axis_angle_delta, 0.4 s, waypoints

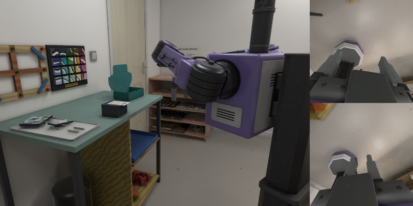R 556 -419 113, 1 -1 -100, 0 -100 1, 27. L 527 -105 113, 1 0 -100, 4 -100 0, 94. Base. Camera -305 706 383, 77 -58 -26, -60 -80 0

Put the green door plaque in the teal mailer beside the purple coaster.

right position: 0.2 0.0 -0.1; rotation: 0.42 0.90 -0.08 0.1
left position: 0.2 0.0 -0.1; rotation: 0.34 0.93 0.13 0.2
base: 4.2 0.1 4.2
